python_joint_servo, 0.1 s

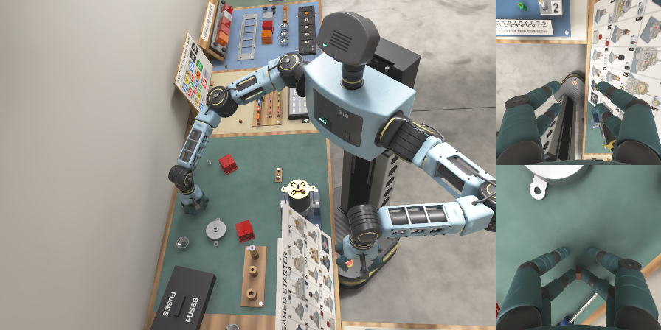R joints 71 38 -94 56 -94 68 -149, 567 -316 799, 0 0 -100, 98 -20 0, 22, tips 19 -19 131, 19 19 131, -19 9 128, -19 -9 128. L joints 138 77 -126 118 -76 95 -6, 396 328 1079, 0 -1 -100, 71 -71 0, 50, tips 19 33 131, 19 -33 132, -19 -33 131, -19 34 131. Torso joints 725. Base. Camera 768 555 2124, -29 -53 -80, -75 64 -16
right.servo_j([1.236, 0.666, -1.641, 0.980, -1.643, 1.191, -2.600])
right.gripper.move(0.022)
right.move_thumb(0.019, -0.019, 0.131)
right.move_index(0.019, 0.019, 0.131)
right.move_middle(-0.019, 0.009, 0.128)
right.move_ring(-0.019, -0.009, 0.128)
left.servo_j([2.409, 1.335, -2.194, 2.060, -1.319, 1.657, -0.106])
left.gripper.move(0.050)
left.move_thumb(0.019, 0.033, 0.131)
left.move_index(0.019, -0.033, 0.132)
left.move_middle(-0.019, -0.033, 0.131)
left.move_ring(-0.019, 0.034, 0.131)
torso.move(0.725)
base.move(0.000, 0.000, 0.000)

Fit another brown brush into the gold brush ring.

right.servo_j([1.250, 0.681, -1.639, 1.005, -1.643, 1.206, -2.592])
right.move_middle(-0.019, -0.013, 0.116)
right.move_ring(-0.019, 0.013, 0.116)
left.move_thumb(0.019, 0.034, 0.130)
